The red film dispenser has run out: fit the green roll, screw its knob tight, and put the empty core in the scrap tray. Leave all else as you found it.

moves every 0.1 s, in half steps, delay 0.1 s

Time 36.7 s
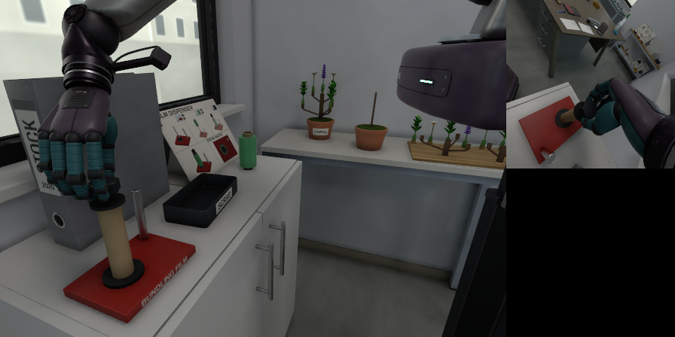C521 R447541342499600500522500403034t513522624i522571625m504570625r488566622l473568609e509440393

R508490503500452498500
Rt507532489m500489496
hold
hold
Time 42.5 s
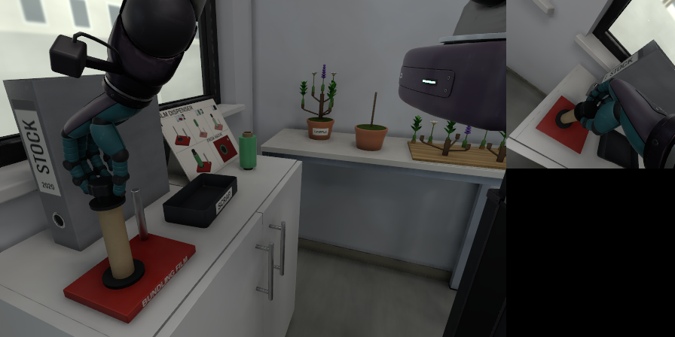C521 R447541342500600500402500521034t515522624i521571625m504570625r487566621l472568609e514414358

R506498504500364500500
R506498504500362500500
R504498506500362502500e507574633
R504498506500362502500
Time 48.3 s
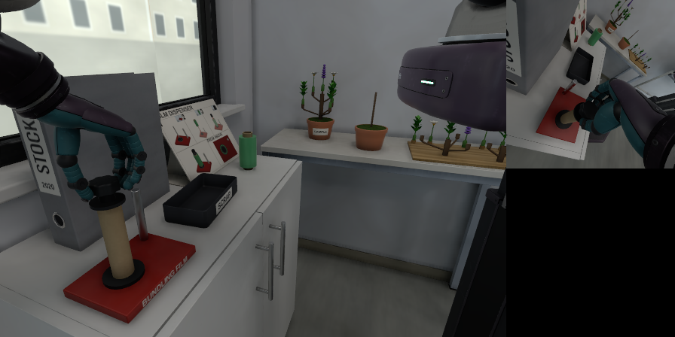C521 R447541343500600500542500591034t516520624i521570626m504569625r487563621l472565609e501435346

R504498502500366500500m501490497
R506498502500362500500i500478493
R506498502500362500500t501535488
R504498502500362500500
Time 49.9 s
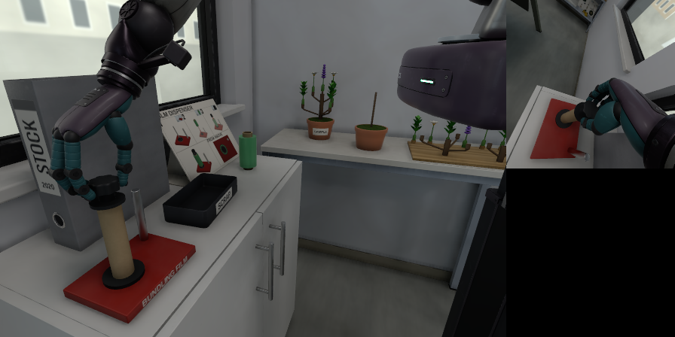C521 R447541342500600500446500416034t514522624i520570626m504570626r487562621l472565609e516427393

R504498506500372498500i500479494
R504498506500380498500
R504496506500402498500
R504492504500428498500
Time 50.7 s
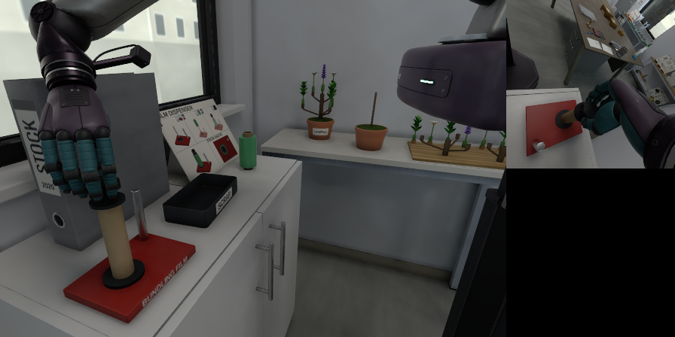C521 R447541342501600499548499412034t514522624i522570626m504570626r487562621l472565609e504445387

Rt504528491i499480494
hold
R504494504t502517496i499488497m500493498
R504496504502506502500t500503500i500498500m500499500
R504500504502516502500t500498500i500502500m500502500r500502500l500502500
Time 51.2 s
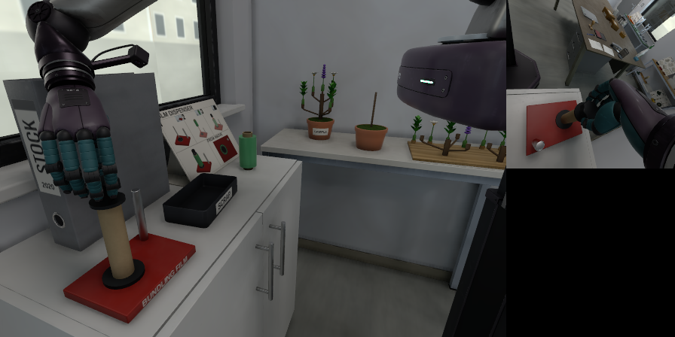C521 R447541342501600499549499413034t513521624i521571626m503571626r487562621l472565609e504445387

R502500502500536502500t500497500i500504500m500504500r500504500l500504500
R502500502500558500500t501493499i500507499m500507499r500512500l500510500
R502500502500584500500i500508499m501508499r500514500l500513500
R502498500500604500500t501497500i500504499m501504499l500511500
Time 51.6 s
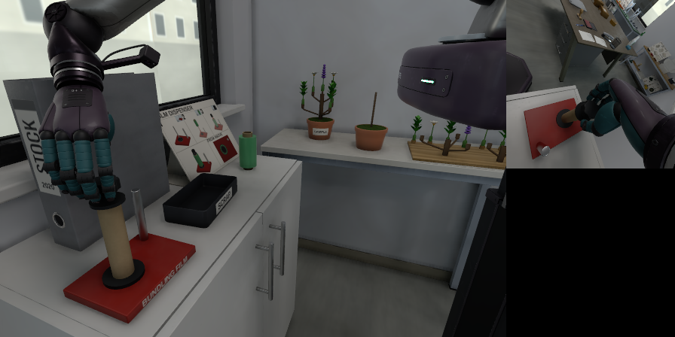C521 R447541343500600500530500405046t514516624i521577626m503577626r487570621l472572610e506443390

R504498500500622500500i499500500m501500500
R504498500500632500500t501501501m500498500
R504498502498638502500t501501500
R504498502500638502500i500499500l501500500
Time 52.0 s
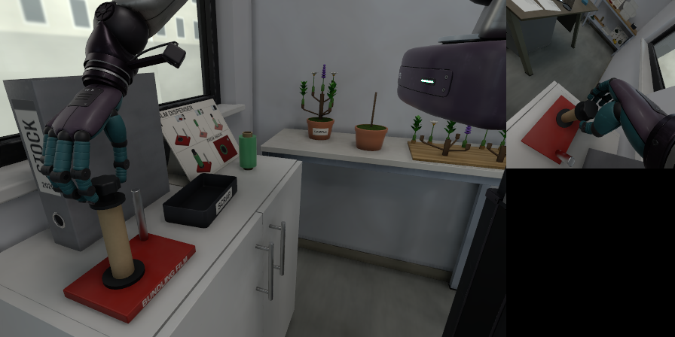C521 R447541342501600500465501406049t514515625i521579626m504579626r487578621l472580610e513432394

R504498504500640502500t500501500
R504498502500640502500
R504498502500640502500e492434351
R504496504502636502500e488446325
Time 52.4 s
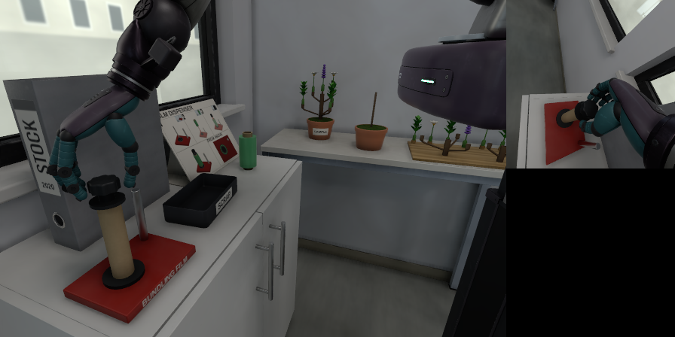C521 R447541342501600499410500457047t515516624i521578626m504578625r487578621l473580610e517420385

R502496504502632500500
R502494506502628502500e490484347
R502494504502630502500e485506389
R506496504502634500500
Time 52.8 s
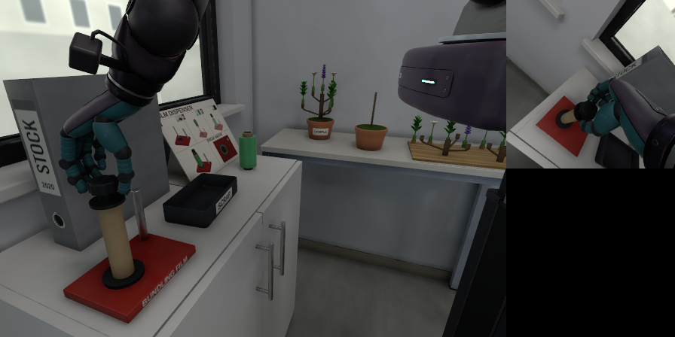C521 R446541342499600499404500528047t515516625i521578626m504578625r487578621l473580610e515413359

R510500503502636496500e465544456
R512502499500638496500t501501500
R510502497500638496500
R510500497500638496500
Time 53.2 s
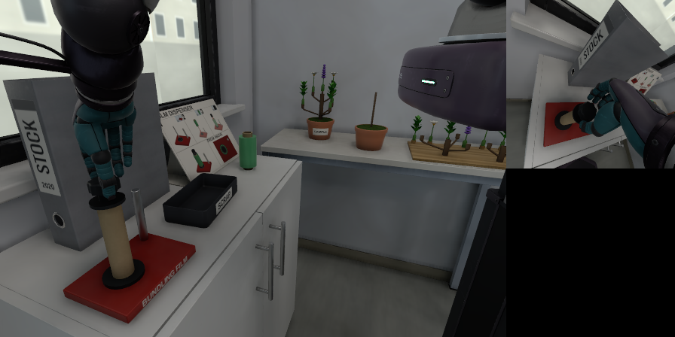C521 R446540343498600500450500586048t514515625i521578626m504578625r487578621l473580610e511418350

R508500497500638496500
R508500497500638498500
R506500496500630498500
R506500498498618498500
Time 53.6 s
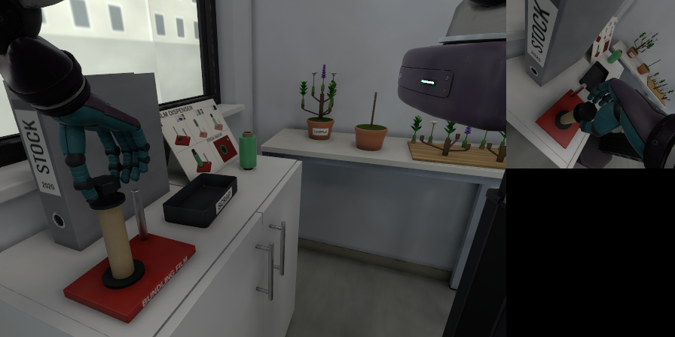C521 R447541343499600500524500597048t515515625i521578626m504578625r487578621l473580610e503430347

R504500498498594498500
R504498500498568498500
R504498500500540500500
hold
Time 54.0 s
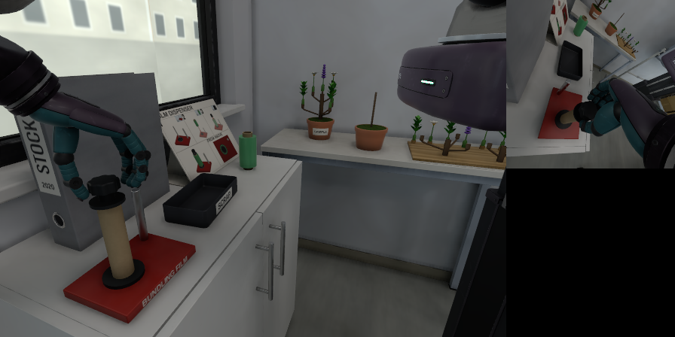C521 R447541343500600500568500573047t515516625i521578626m504578625r487578621l473580610e499440348

hold
hold
hold
R502498502500496500500t500506500i500493500m500494500r500494500l500496500
R502498502500490500500t500512500i500487500m500488500r500488500l500490500
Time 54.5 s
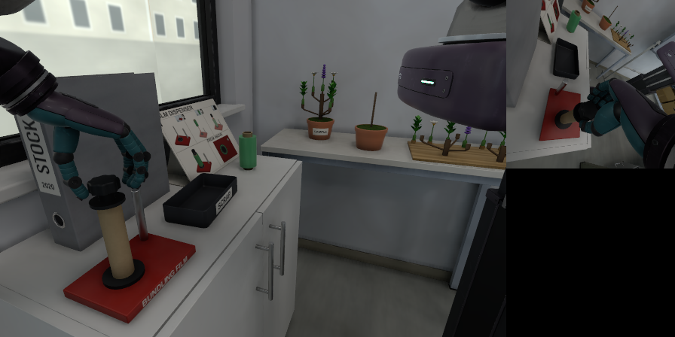C521 R447541342500600500572500569047t515516625i521578626m504578625r487578621l473580610e498441349

R502498502500472500500t500508500m500488500r500489500l500490500e507486486
R504498502500452500500t500507498i500499499m500502499r500498500l500497500
R504500502500424500500t501520495i500494497m500502498
R504500502500402500500t502532489i500487495m500498497
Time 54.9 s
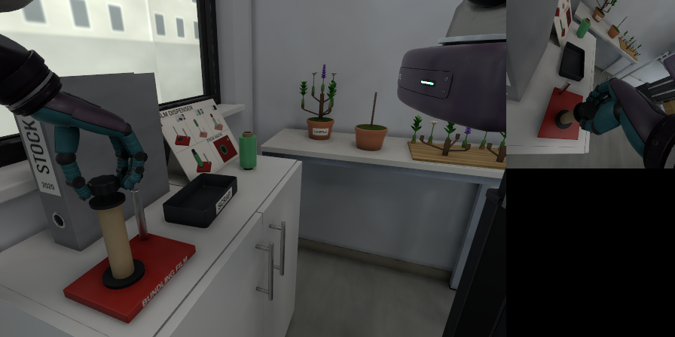C521 R447541342500600500559500581037t516519625i521571626m504571625r487568621l473571610e499439347

R504498502500384500500t502532490i500485496m500495498
R506496504500372500500t502533489i499481495m500492498r500497500l500497500e540422503
R506496506502366500500
R504496504502362500500
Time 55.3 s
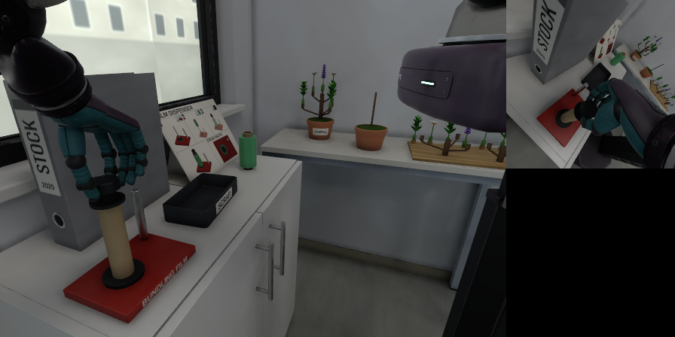C521 R447541342500600500500500600034t516522624i521572625m504571624r487569621l473571610e504429347

R504496504502362500500
R504496504500362500500
R504496504500364500500
R504496504500366500500
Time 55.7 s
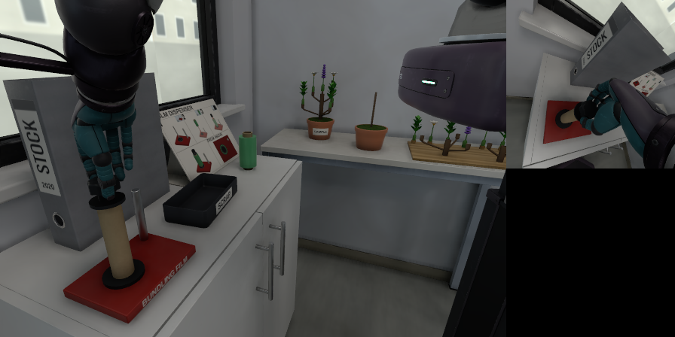C521 R447541342500600500430500572034t516522624i521571625m504570624r487567621l473569610e511418351

R506498504500366500500e524480586
R506498504500368500500
R506498504500366500500
R506498504500364500500
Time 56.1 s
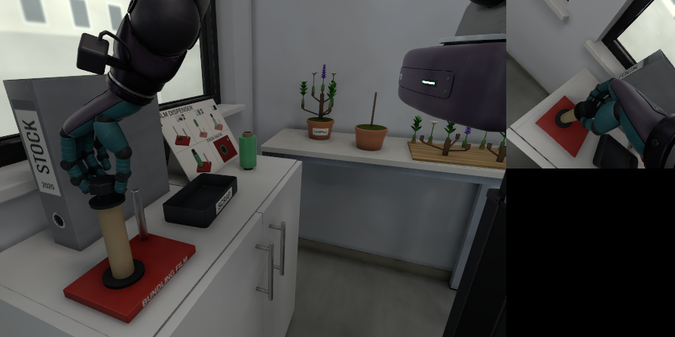C521 R447541342500600500400500506034t516522624i521572625m504570624r487567621l473569610e515413362

R506496504500362500500t501532489
R504496504500362502500e507568637
R504496504498362502500
R504496504498362500500
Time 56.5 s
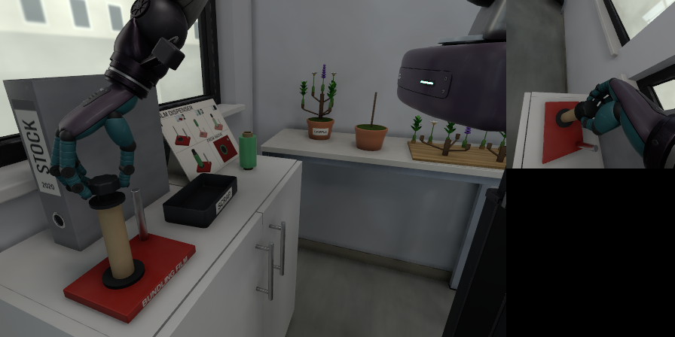C521 R447541342500600501424501435034t514523624i521572625m503571624r487567621l473569610e517420386

R504498504498362500500
R504498504500364500500
R504498504500370500500
R504496504500380498500
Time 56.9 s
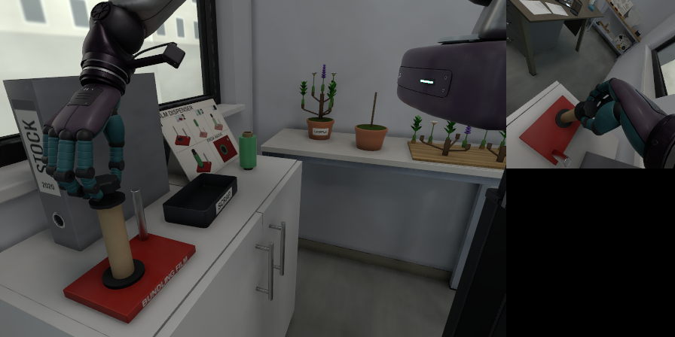C521 R447541342499600500491500400034t514523624i521572625m503571624r487567621l473569610e513433394

R504494502500402498500
R504490502500428498500
R504490502500456498500m501491497
hold
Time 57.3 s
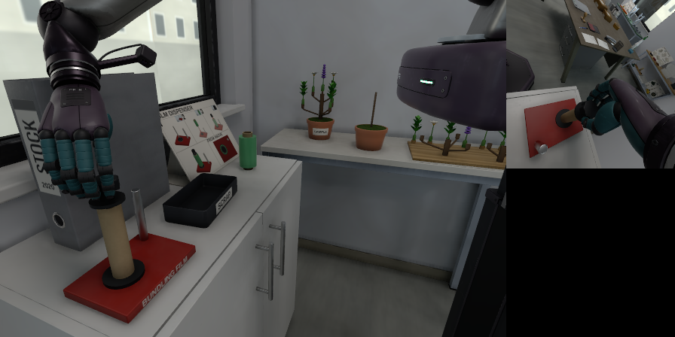C521 R447540342500600500543500410034t514523624i521572625m503571625r487567621l473569610e505444389

hold
hold
hold
R504494500500504500500t504526492i500483496m501492498
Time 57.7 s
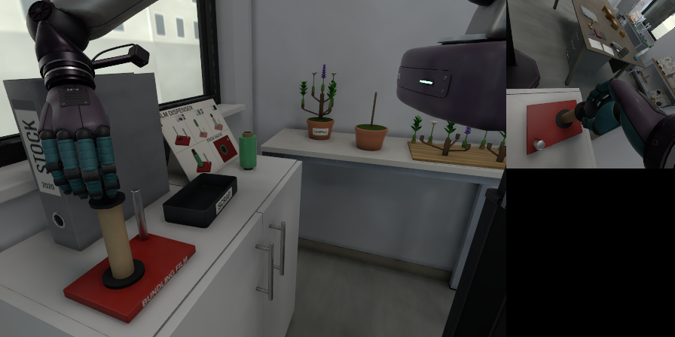C521 R447540342501600500549500413034t513523624i521572625m503572625r487567621l473569610e504445387

R504498500500512500500t502511498i500493499m500497499
R504498502500528500500t500499500i500501500m500501500r500501500l500501500
R504498502500548500500t500497500i499503500m500503500r500503500l500503500
R504498502500576502500t501496500i499505500m500505500r500505500l500505500
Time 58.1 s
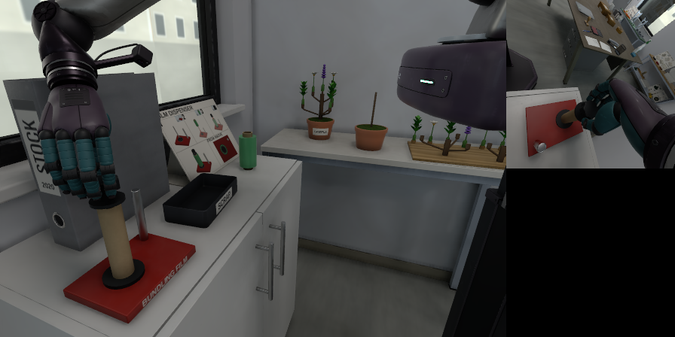C521 R447540342501600500541500409037t512521624i521573626m503573625r487567621l473570610e505445388

R504498502500598502500t502493500i500507500m500507500r500510500l500510500e546438535
R504498502500618500500t501495500i500503500m500504500
R502498502500630500500t501498500m501500500
R502500502500636500500
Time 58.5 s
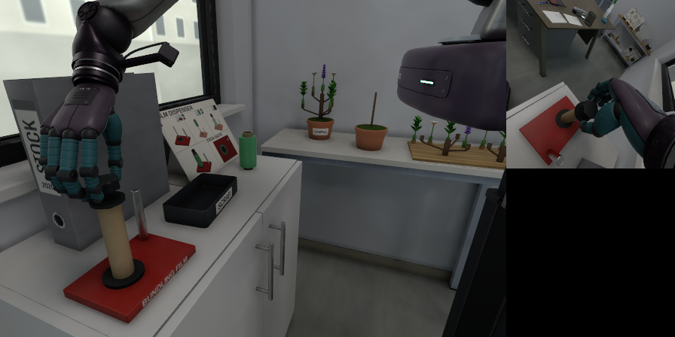C521 R447540342500600500489500401049t514515624i521579626m503579625r487577622l473580610e511436393

R502500502500638502500
R504498502500640502500
R504498502500640502500
R504498504500640500500e493430363
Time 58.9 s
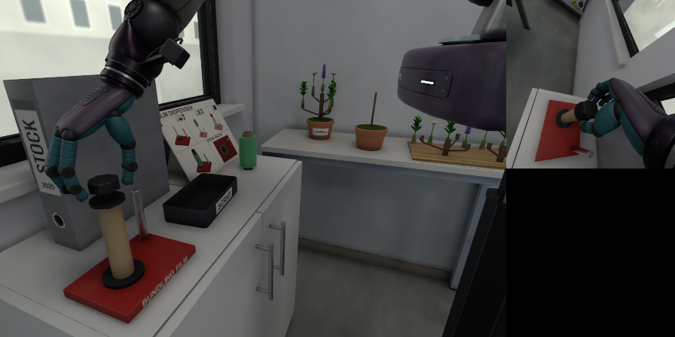C521 R447541342501600500423500436047t514515624i520578626m504577625r487578622l473580610e517423391

R504498504502638500500
R504498506502634502500e488456317
R502494504504628502500i501499500e491478337
R502494506504628502500e488500379
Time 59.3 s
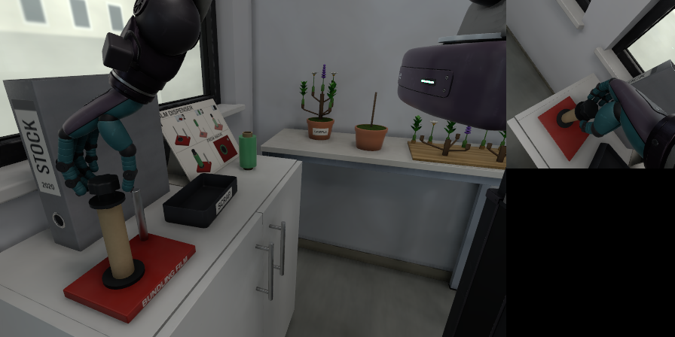C521 R447541342500600498400501506047t514515624i520578626m504577625r487578622l473580610e516414367

R504496504502632500500e479522418
R508500503502636498500
R512502501500638496500
R510502499500638496500t501501500
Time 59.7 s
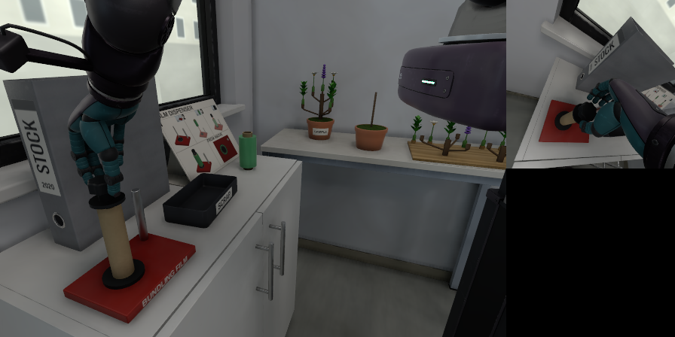C521 R446540343498600499430499571048t514515624i521578626m504577625r487578622l473580610e513415351

R510502499500638496500
R508500497500638496500
R508500497500638498500
R506500498500632498500
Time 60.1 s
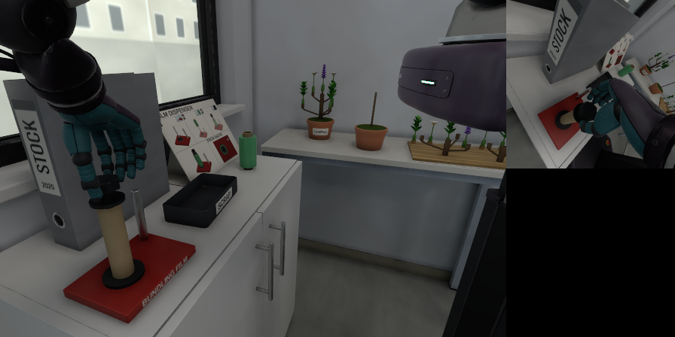C521 R447540343499600500499500600047t515515624i521578626m504577625r487578622l473580610e506425347

R506500498500624498500
R504500500498602498500
R504498500498576498500
R504498500500548500500
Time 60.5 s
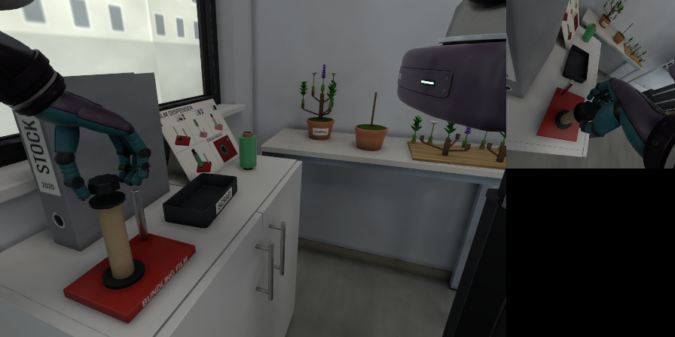C521 R447541343500600500561500579047t515516624i521578626m504577625r487578622l473580610e500437347

R504498500500524500500
hold
hold
hold
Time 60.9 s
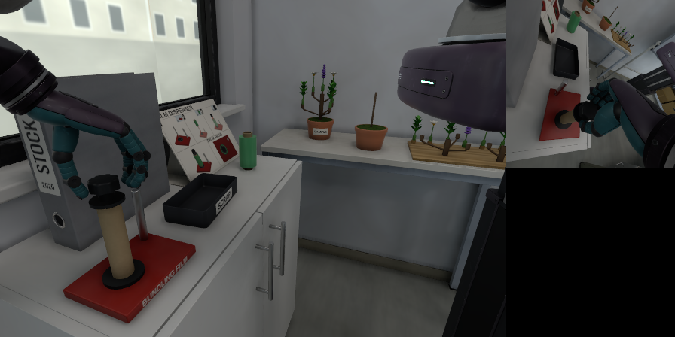C521 R447541342500600500572500569047t515516624i521578626m504577625r487578622l473580610e498441348

R502498502500496500500t500508500i500491500m500492500r500492500l500494500
R502498502500490500500t500512500i500488500m500489500r500488500l500490500
R502498502500472500500t500504500i500489499m500489500r500489500l500490499
R504498502500452500500t500508499i499498499m500503500r500499500l500497499
R504498502500426500500t501522494i499493497m500501498r500502500e519456485
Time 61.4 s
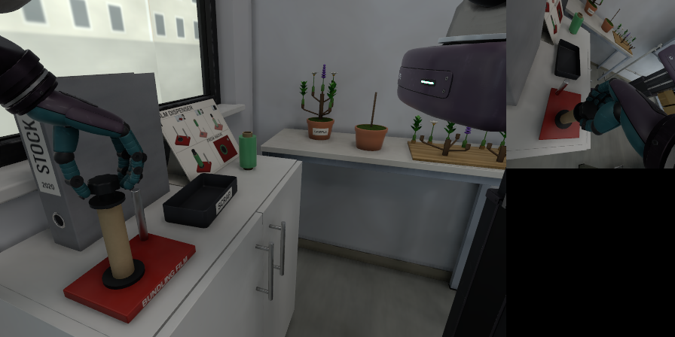C521 R447540343500600500568500573036t515519625i522570626m504569625r487567622l472571609e499440348

R502498500500402500500t503534489i499487496m500498498
R504498502500384500500i500485495m500495498
R506496504500372500500t502533489i500480495m500492498r500497500l500497500
R506496506500366500500m500491498
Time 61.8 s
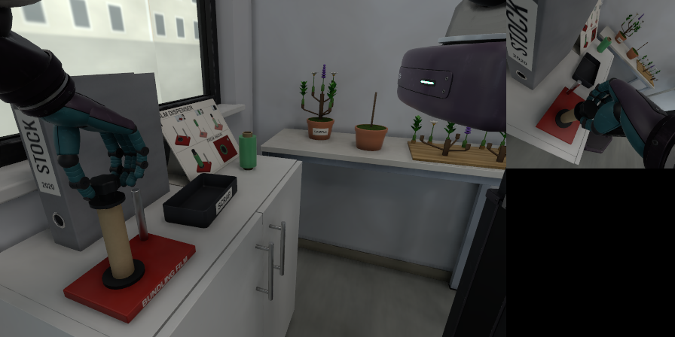C521 R447541342500600500527500596034t516523624i521572625m504571624r487569622l472572609e502432346

R504496504502362500500t501532489i499480495e545426515
R504496504502360500500
R504498504502362500500
R504498504500364500500
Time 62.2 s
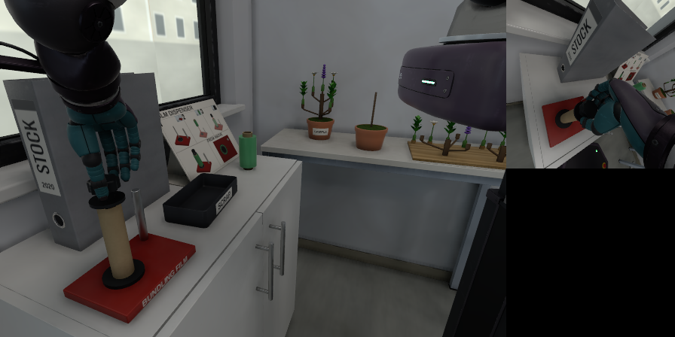C521 R447540342500600500454500589034t516522624i522571625m504570625r487566622l472569609e509420349

R504498504500366500500
R506498504500366500500e524482598
R506498504500368500500e517502635
R506498504500366500500
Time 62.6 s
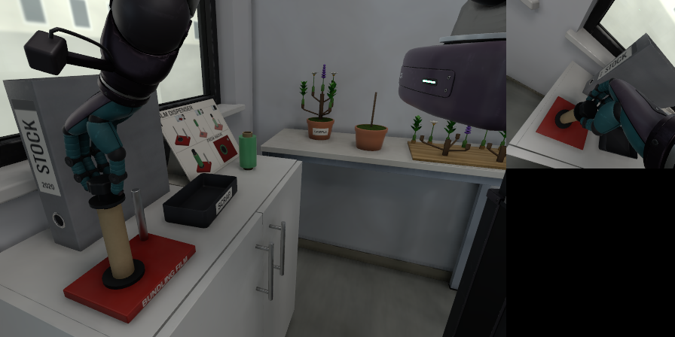C521 R447540342500600500406500533034t515522624i522571625m504570625r487566622l472569609e515413357

R506498504498364500500
R506498504498362500500
R506498504500362500500e506566625
R504498504500362500500
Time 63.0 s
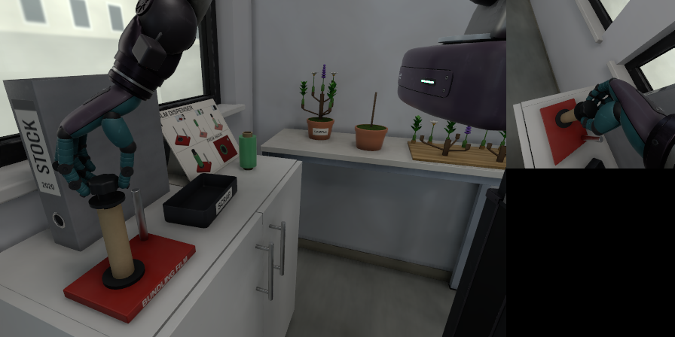C521 R447540342500600500409500459033t515522624i522571626m504571625r487566622l472569609e517417381

R504498504500362500500e478576557
R504498504498362500500
R504498504498364500500
R504498504498370500500
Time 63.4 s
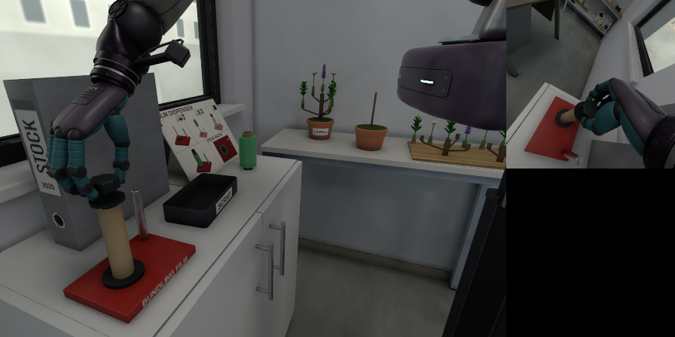C521 R447540342500600500463500407034t514522624i522571626m504571625r487566622l472569609e515429393

R504498504500380498500
R504494504500402498500
R504492502502428498500
R506490502500456498500
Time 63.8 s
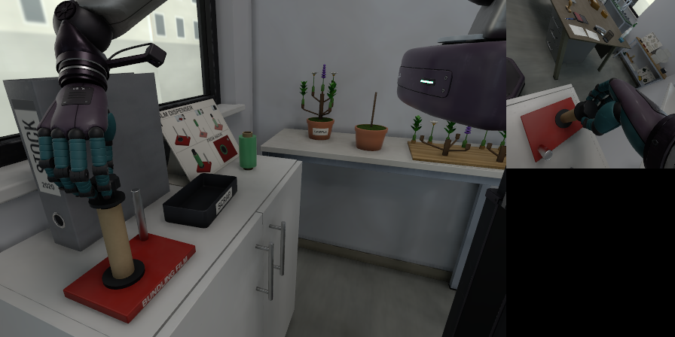C521 R447540342500600500531500405033t514523624i522571626m504571625r487566622l472569609e507441390

hold
R504492502500492500500
Rt505532489
hold
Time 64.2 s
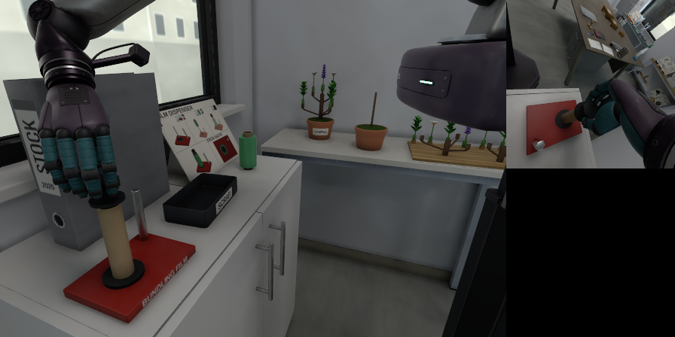C521 R447540342501600499548499412034t513523624i522571626m503571625r487566622l472569609e504445387

hold
R504496502500504500500t503520495i499488497m501494498
R504498502500512500500t500503500i500498500m500499500
R504500502500530500500t500498500i500502500m500502500r500502500l500502500
R504500502502550500500t500497500i500504500m500504500r500504500l500504500e521470519
